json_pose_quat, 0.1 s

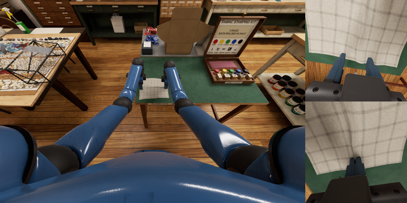R 675 -115 814, 0 0 -100, 100 2 0, 3. L 673 98 834, -1 0 -100, -100 -2 1, 50. Base. Head 0 58. Camera 98 0 1498, 53 0 -85, 0 -100 0
{"right": {"position": [0.675, -0.115, 0.814], "rotation": [0.001, 0.701, 0.713, 0.000], "gripper": 0.003}, "left": {"position": [0.673, 0.098, 0.834], "rotation": [0.004, 0.714, -0.701, -0.002], "gripper": 0.050}, "base": [0.000, 0.000, 0.000], "head": [0.001, 1.012]}

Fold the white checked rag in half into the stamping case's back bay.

{"right": {"position": [0.676, -0.115, 0.811], "rotation": [0.000, 0.701, 0.713, 0.000], "gripper": 0.001}, "left": {"position": [0.674, 0.096, 0.828]}, "head": [0.004, 1.012]}
